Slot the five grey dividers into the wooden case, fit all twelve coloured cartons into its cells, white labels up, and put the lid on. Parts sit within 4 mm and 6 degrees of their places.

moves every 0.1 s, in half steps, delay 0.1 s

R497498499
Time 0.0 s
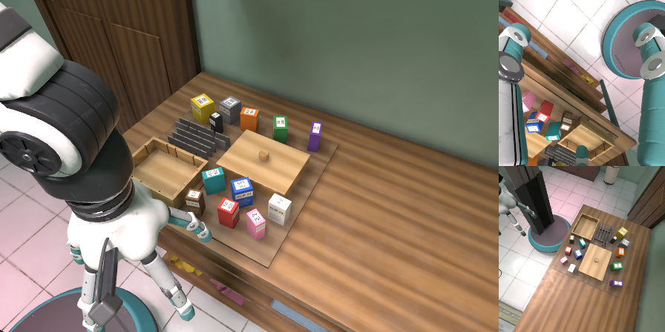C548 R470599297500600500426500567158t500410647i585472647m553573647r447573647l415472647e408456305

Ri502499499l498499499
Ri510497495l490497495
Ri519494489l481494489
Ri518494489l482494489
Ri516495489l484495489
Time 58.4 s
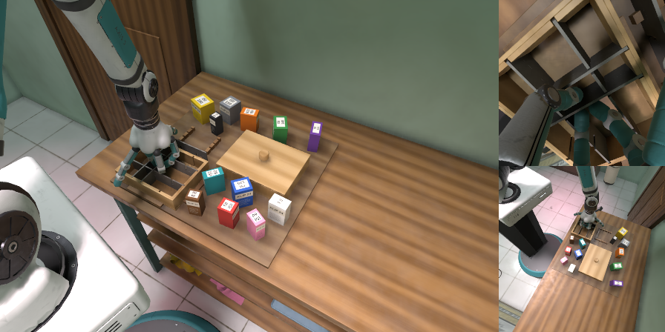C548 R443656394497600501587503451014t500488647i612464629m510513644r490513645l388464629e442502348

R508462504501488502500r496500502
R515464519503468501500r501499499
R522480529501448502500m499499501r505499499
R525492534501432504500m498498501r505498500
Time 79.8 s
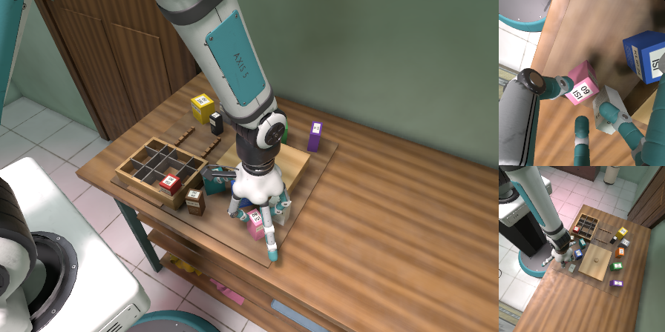C548 R509645349500600500584500554039t500473647i612464630m516522647r483523646l388464630e475492319

R501526497t500505500m497496500r502497500
R501516497t500505500m497496500r502497500
R498508497t500505500m497496500r502497500
Rt500501500m497496500r502497500
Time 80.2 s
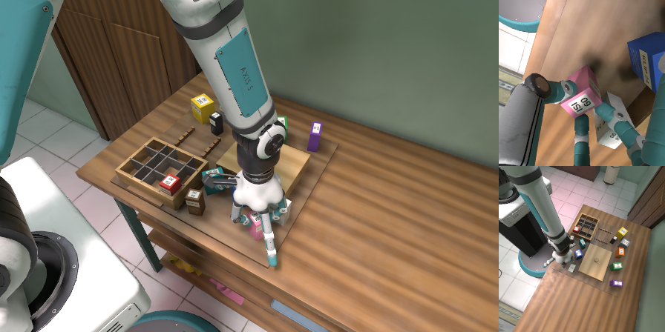C548 R509650349500600500584500554030t500479647i612464630m513519647r486520646l388464630e477494321

R499500498t500501499m500499499r500500501
Rt500504498i499500501m498496498r501498499l501500501
Rt500509496i495501504m497495497r503496497l505501504
Rt500510495i494502505m496493496r504494496l506502505
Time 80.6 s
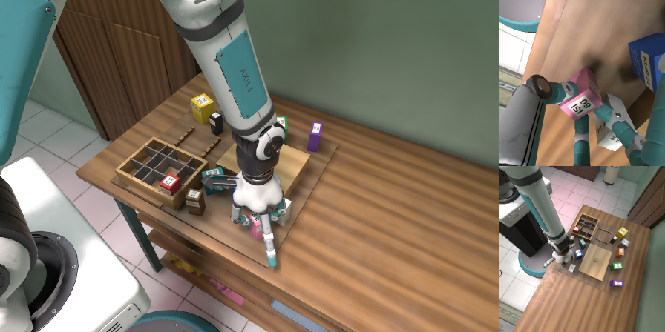C548 R509650349500600500584500554027t500480647i611464631m512518647r487519646l389464631e477494321

R501484497i494502505l506502505
R499464498i494502505m496492496l506502505
R488444503500496500500t500508496i494502505l506502505
R472428512500488500500i494502504m497492497r502494498l506502504
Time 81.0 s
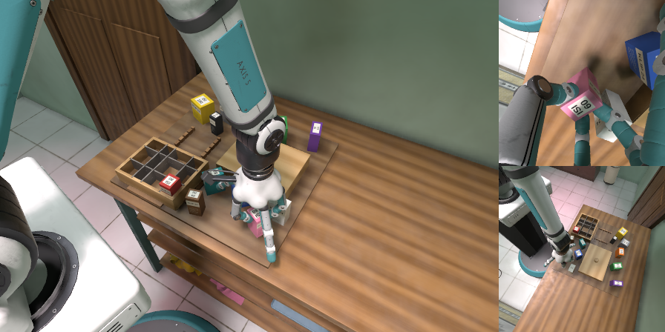C548 R507641350500600500583500556026t500481646i603467637m512518646r487519646l397466637e473490318

R444428525500470500500i494502504l506502504
R417442538500450500500i494502504l506502504
R407460545500434500500i493502504l507502504
R409474544501428502500i493502504l507502504
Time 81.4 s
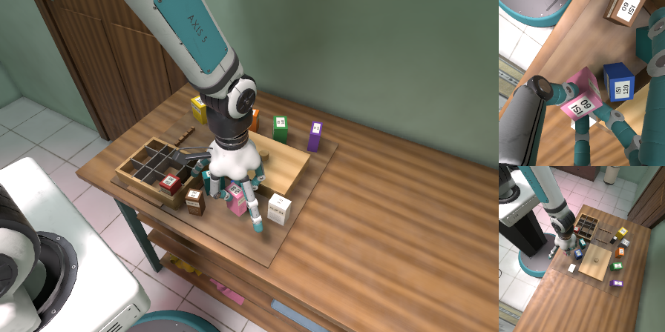C548 R493631357501600500560500580026t500481646i597469641m512518647r487518646l403468641e458483313

R414486540501426502500
R420492539501424502500i495502502r502494497l505502502
R421496536499424503500
R422498535501426502500
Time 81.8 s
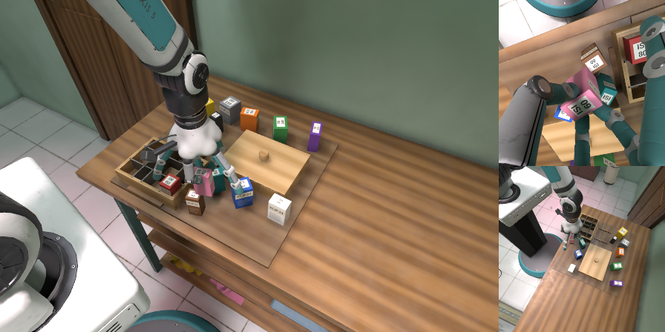C548 R474629366500600500507500600026t500481646i590471645m512518647r487518646l410471645e450482315

R425498535501426502500
R423498537501426502500m498492496
R419498537501426502500
R416498539500426500500
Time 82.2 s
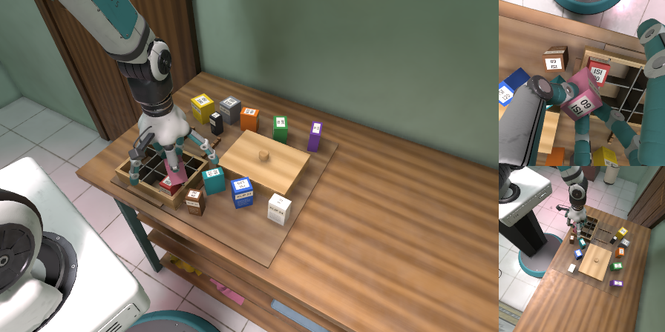C548 R457629374500600500453500588026t500480646i589471645m512517646r487518646l411471645e444482318

R414498540500430500500
R412498541501436502500
R422498535501450502500
R440498528501466502500
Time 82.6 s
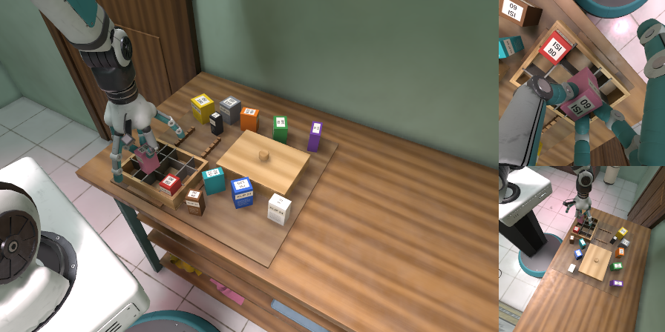C548 R438629383501600500418501557026t500480646i589471645m512517646r487518646l411471645e437484323

R465498516501482502500
R486498504
R499498498
R503498498501500502500m499492496r501494497
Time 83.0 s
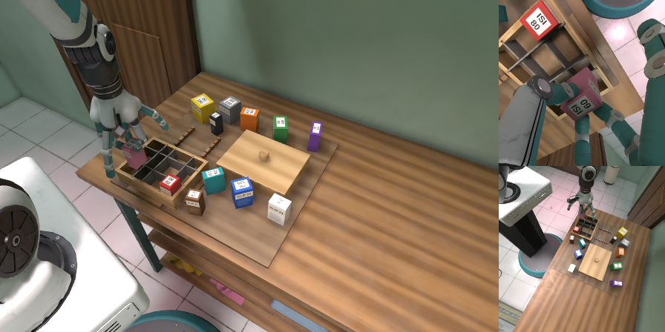C548 R434629386500600500413500550026t500480646i589471645m512517646r487518646l411471645e435484324

hold
R501498497
hold
R504512499497502507500
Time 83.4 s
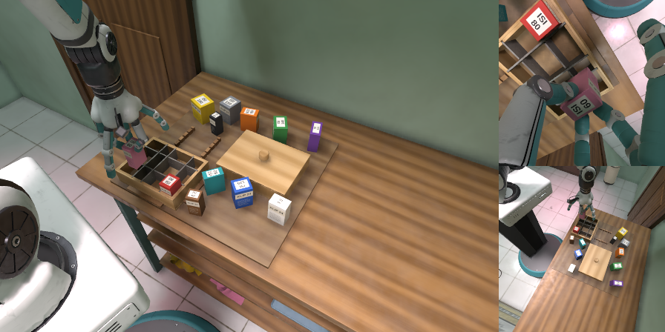C548 R434629386500600500413500550026t500480646i589471645m512517646r487518645l411471645e435484324

R512534499494506516500m498492497r500494498
R514540500494506516500
R510530501496502512500
R503518498
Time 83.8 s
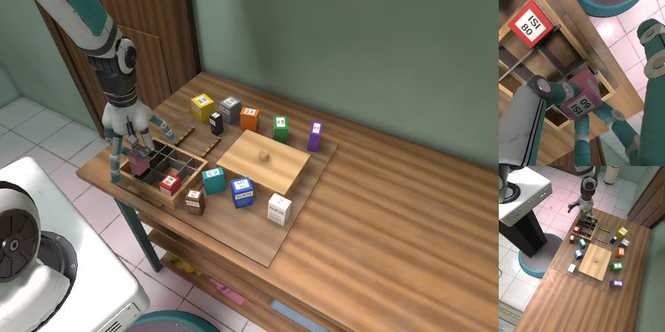C548 R436636386490599496415493552026t500480646i589471645m512517646r487518645l411471645e439489332

R502514496
R502508496
R506502498
R503502498501502494500
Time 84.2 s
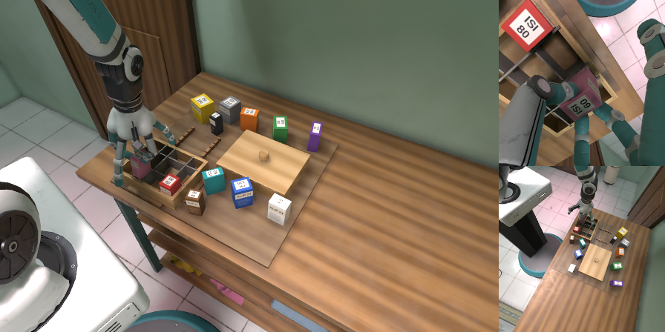C548 R436639386489599496415493552026t500480646i589471645m512517646r487518645l411471645e440490334

R493506497501502487500
R485510496502500482500
R483512497502498482500
R489518498502500489500
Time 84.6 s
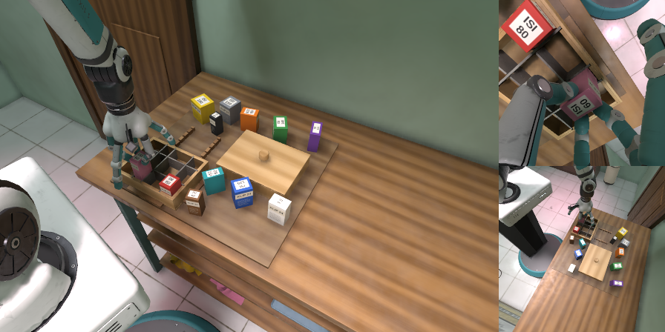C548 R434641386500600497415502552026t500480646i589471645m512517646r487518645l411471645e435491335

R496526498
R501528497502500499500
R501522497
R501514497
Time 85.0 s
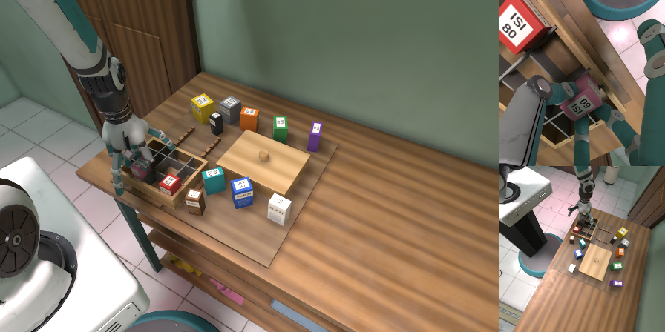C548 R434647386502600498415503553026t500480646i589471645m512517646r487518645l411471645e434494340

R501508497500500500500
hold
hold
hold
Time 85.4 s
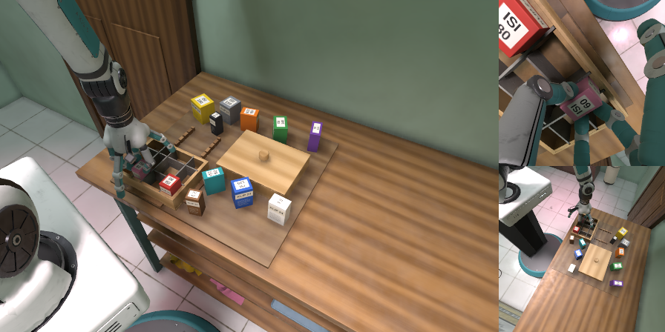C548 R434648386502600498415503553026t500480646i589471645m512517646r487518645l411471645e434495341

R501500497t500506497m500495498r500496499
Rt500501500m500499500r500499500
Rt500499500m500501500r500501500
R501492497r499501500
R501474497m501501500
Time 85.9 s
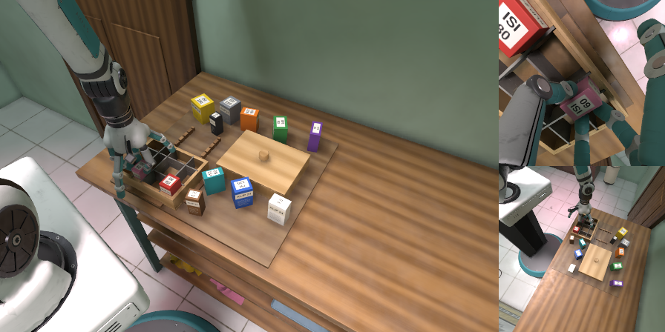C548 R434648386502600498415503553028t500478647i589471645m512518646r487519646l411471645e434495341

R507456496500502500500t500499500r499501500
R535464491500508500500t500496500i502499499m503503500r497503500l498499499
R567484485500514500500t500491500i511496494m505506500r495507501l489496494
R594498478501524502500t500489500i516495491m507509500r493510501l484495491
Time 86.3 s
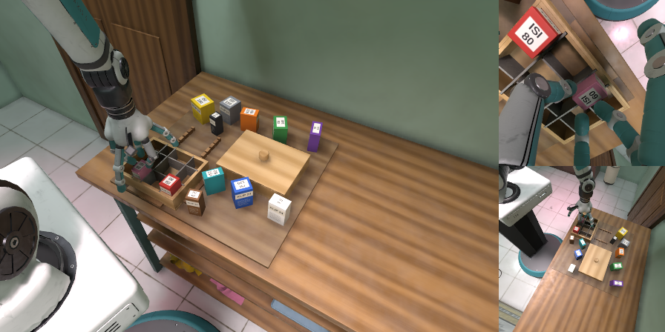C548 R441642384502600498418503557036t500474647i592470644m515520646r484522646l408470643e438491335

R612498476501534502500t500488500m507510501r492511501
R619498474500540500500t500491499i512496492m506508500l488496492
R621498472502544499500t500495500i509497493l491497493
R623498471502546499500i507498494r499501500l493498494
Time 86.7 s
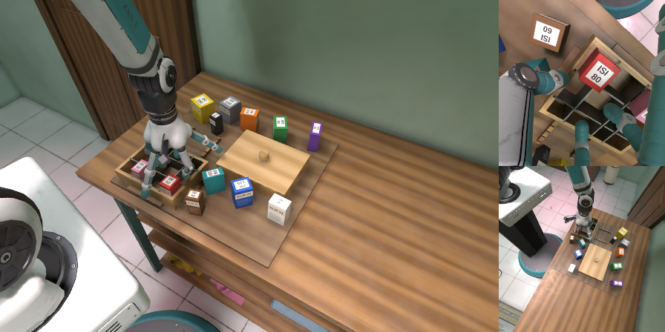C548 R470642379500600499441501581061t500462647i610464632m522530646r477532647l390464632e451490332

R621498472502544499500t500499500
R615498474502538499500i502499498r501499500l498499498
R604500476502532499500i503499497l497499497
R585500480502524499500i503499497l497499497
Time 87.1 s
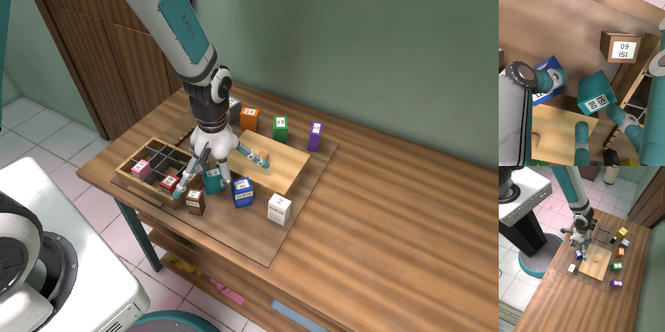C548 R491642374499600500463500593061t500461646i611464631m522531646r477531647l389464631e463492329

R562498485499514498500l499499498
R532498491499506498500l499499498
Rl498499498
Rl498500498
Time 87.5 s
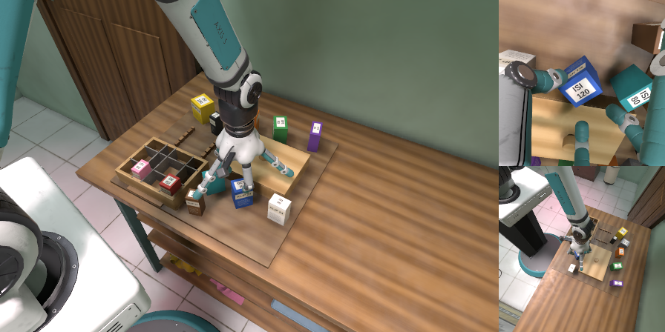C548 R500642372500600500469500595061t500461646i612464630m522531646r477531647l390464632e467493328

R499498498
R499500498t500501500i501499499m499499500r501498500l498500498
R500510500502500499500t500505500m497497500r503496500l497499497
R502520499r503496500
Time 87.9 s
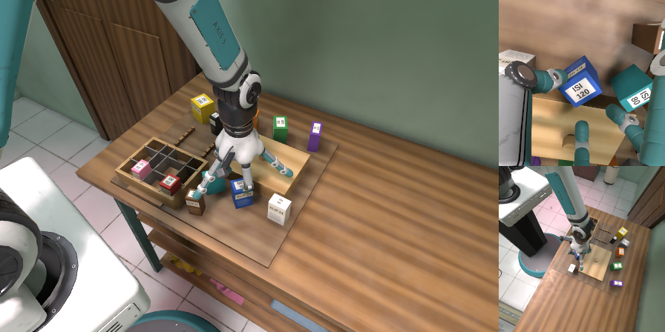C548 R500643373500600500469500595058t500463646i612463630m522530646r478530647l391465632e468494329

R501526497t500504500i501500499m498496500r503496500
R501528497t500504500m498496500r503496500
R499524498t500504500m498496500r503496500
R501516497t500504500m497497500r503496500
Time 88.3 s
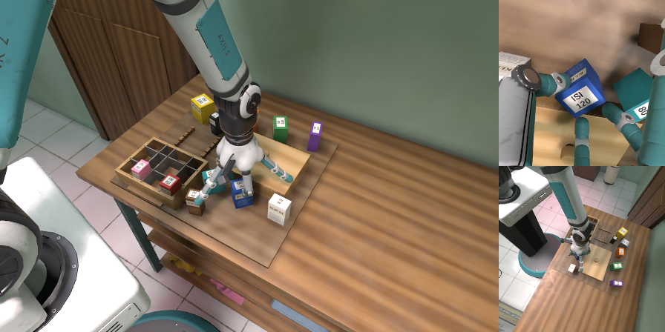C548 R500649373500600500469500595047t500468646i611464631m519526646r482525647l390464632e470497332

Rt500504500m497497500r503496500
R501500497t500499500m497497500r503496500
Rt500499500m497496500r500500499
Rt500503498m499498499r501497498l498499498
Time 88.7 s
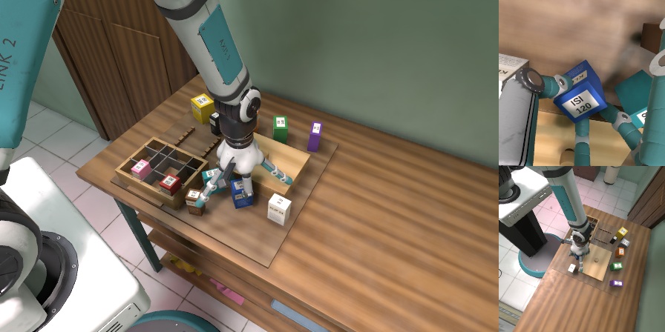C548 R500650373500600500469500595042t500469647i611464631m516523647r484523647l390464632e471498333

Rt500508497i499500500m499497498r502496497l500500499
R501494497t500511496i496501503m498496497r504493497l503501503
R501476497i494502505m498495498l506502505
R496454498i495502504l506502505
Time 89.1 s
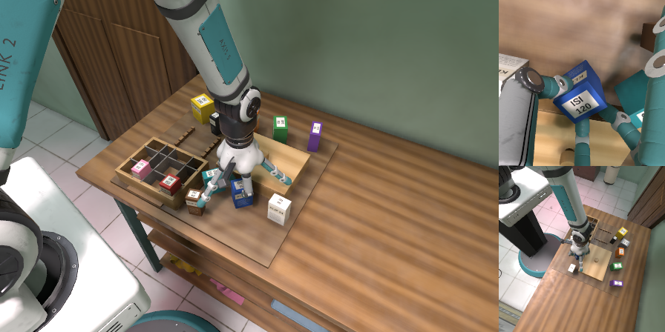C548 R500648373500600500469500595040t500471646i605466636m516523646r485523646l393465635e470497332

R488426501500502500500i497501503m498494498r503493498l506502504
R472408504500506500500i498501501l505501503
R441414513500514500500
R411434521500524500500i498501501r502492497l506502504
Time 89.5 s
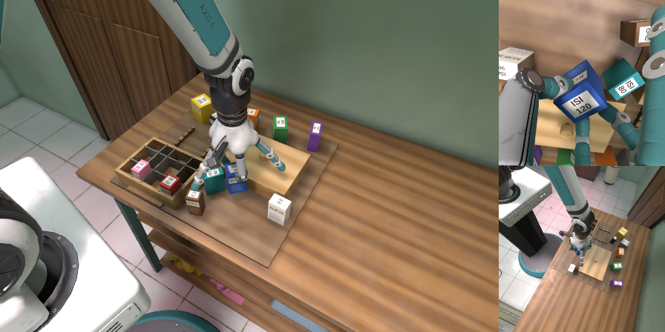C548 R493631374501600500475500597040t500471646i600468640m516523646r485522647l400467639e459487322

R389462528500534500500i495502503l506502504
R376486530499542503500i494502504l506502504
R371498530499546503500
R373500529501550502500
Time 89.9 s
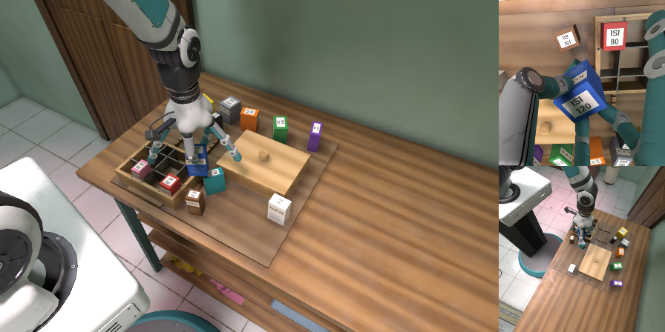C548 R467627381501600500504500600040t500471646i595469643m516523646r485522646l406469643e447484321

R373500529501550502500
R373498529501548502500
R376498530501542502500
R386500528502534503500
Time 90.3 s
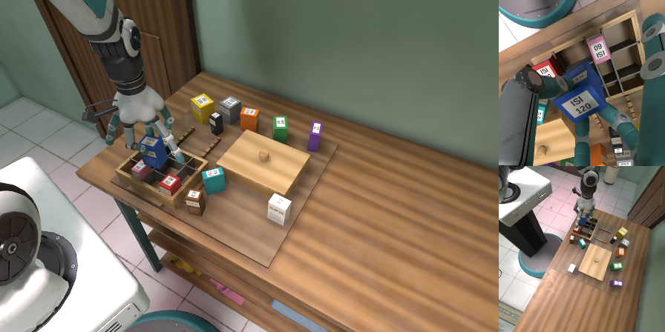C548 R440626388502600500538500592040t500471646i594470644m516523646r485522646l407469644e437484324

R412508520501524504500
R441512513499514503500
R471510507501506502500
hold
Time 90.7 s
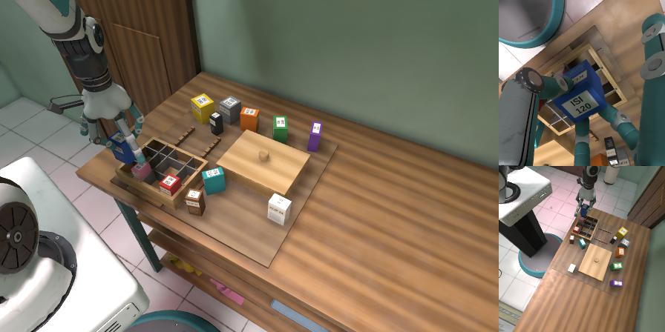C548 R426629391501600500550500587040t500471646i594470644m516523646r485522646l407469644e432486328

R501498497
hold
R501502497502500499500
R498520497502500489500
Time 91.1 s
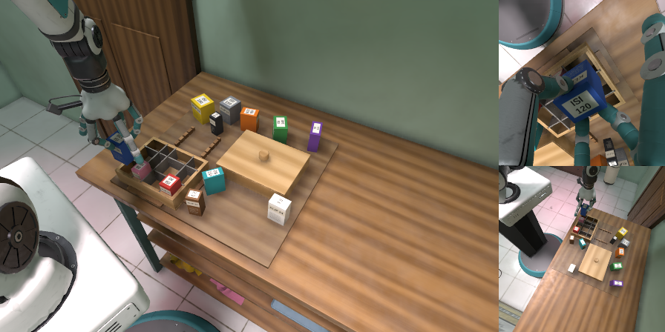C548 R426630391502600501550499587040t500471646i594470644m516523646r485522646l407469644e432486328

R494536494504500481500m499494498r501492497
R491534497505500482500
R492524496
R499516496503500498500
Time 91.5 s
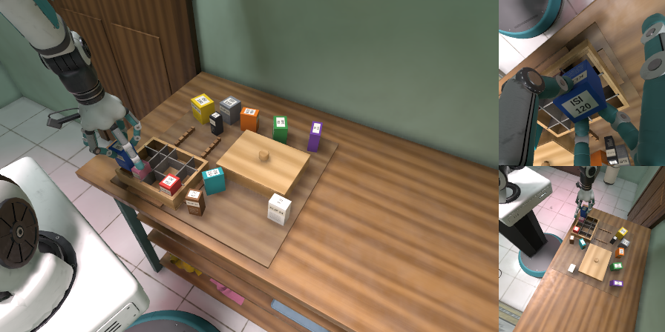C548 R424637391512599503549492587040t500471646i594470644m516522646r484522646l407469644e428489333

R502512496502500499500
R498506497
R493502497
R499502498499500506500
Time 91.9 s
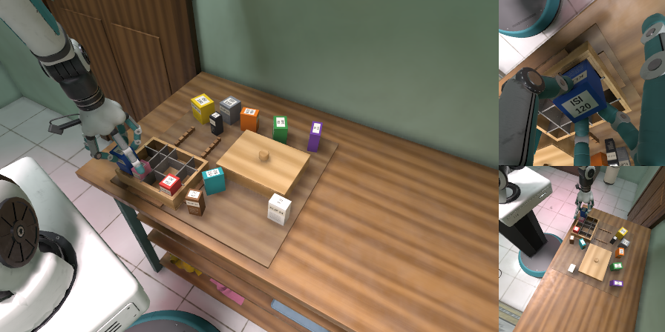C548 R424638391512599503549491587040t500471646i594470644m516522646r484522646l407469644e427490334

R507506500495500511500
R513512501494500513500
R513516501496500512500
R509522499498500508500
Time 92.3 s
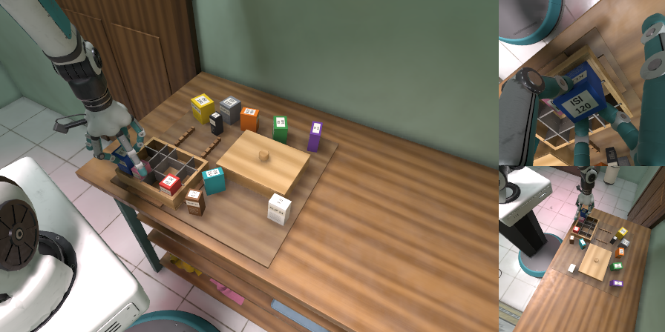C548 R426641391504600500550498587039t500471646i594470644m516522646r484522646l407469644e430492337

R503526498
R501526497
R499520498
R501512497
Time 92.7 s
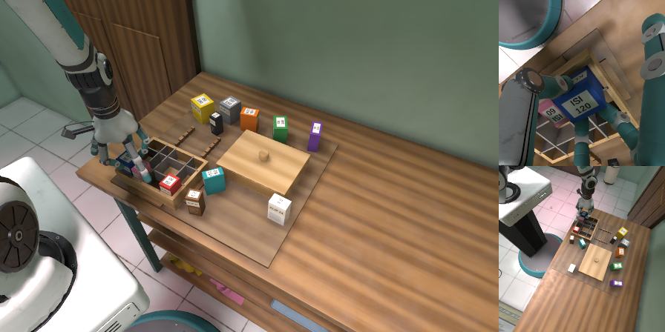C548 R426647391502600500550499587039t500471646i594470644m516522646r484522646l407469644e430496342

R501504497
Rm500493498r500492498
hold
hold
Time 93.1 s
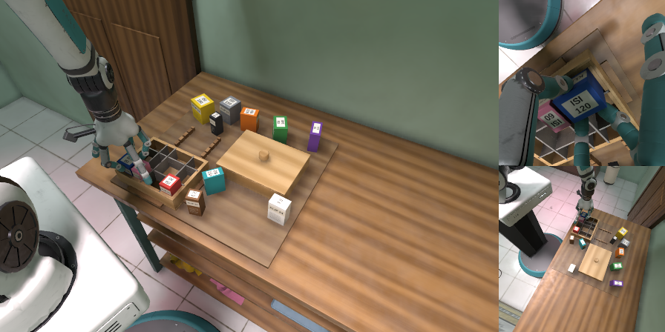C548 R426648391502600500550499587040t500471646i594470644m516522646r484521647l407469644e430496342

R499500498t500505499m500497499r501496499
Rt500501500m500501500r500500499
R501498497t500499500r500501500
R502494499m501501500r499501500
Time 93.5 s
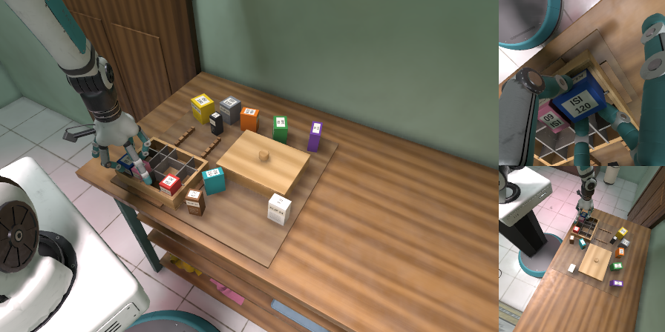C548 R426648391502600500550499587042t500470647i594470644m516524646r484523647l407469644e430496342

R506476501500498500500t500499500
R514458510500494500500m501501500r499501500
R537464531500480500500t500498499m502502500r498502500
R562484553500466500500i505498497r497503500l495498497
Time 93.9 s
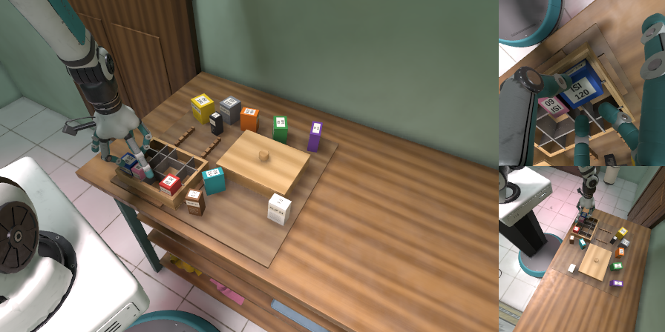C548 R430642395502600500543499590044t500468647i594470644m517524646r483524647l407469644e432494340

R581496571500448500500t500499500i510497493m502502500r498503500l489497493
R589498580500434500500i510496493l489497493
R589498580501426502500i510497493l491497493
R587498577501422502500i510497492l494498495
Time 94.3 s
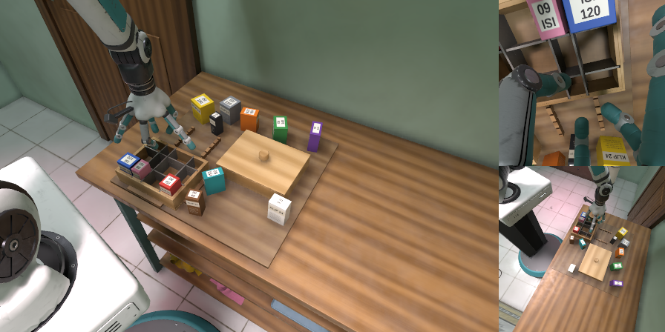C548 R448642412501600500499500600049t500467647i604466637m519526646r481526647l396466637e442500347

R587498577500422500500i508497493l496499496
R588498578500424500500l494498495
R587498577500430500500i504499496l495498496
R581498571502440499500l495498496
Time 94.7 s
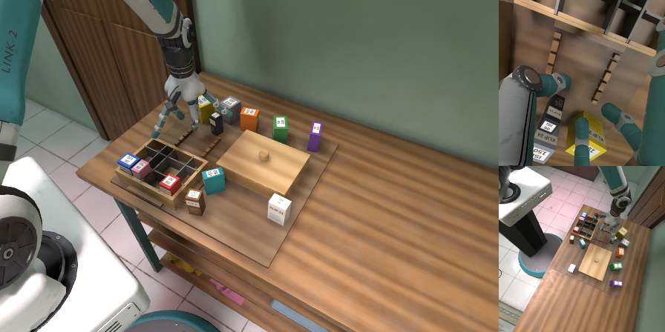C548 R469642431499600500441500581049t500467647i610464632m519526646r481527647l392465634e451511355

R565498558502458499500l496499496
R548498540502474499500i502499498l496499496
R525496519502488499500
R508496504l498499498
